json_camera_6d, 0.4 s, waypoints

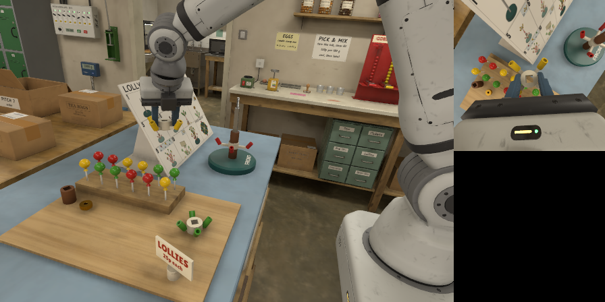R -157 -75 652, -22 62 75, 94 -8 34, 35. Base. Camera 421, 8 -90 -42
{"arm": {"position": [-0.157, -0.075, 0.652], "rotation": [-0.270, -0.778, 0.567, 0.937, -0.078, 0.339], "gripper": 0.035}, "base": [0.000, 0.000, 0.000]}

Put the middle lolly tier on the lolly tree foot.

{"arm": {"position": [-0.037, -0.149, 0.727], "rotation": [0.099, -0.820, 0.563, 0.995, 0.097, -0.034], "gripper": 0.000}, "base": [0.000, 0.000, 0.000]}
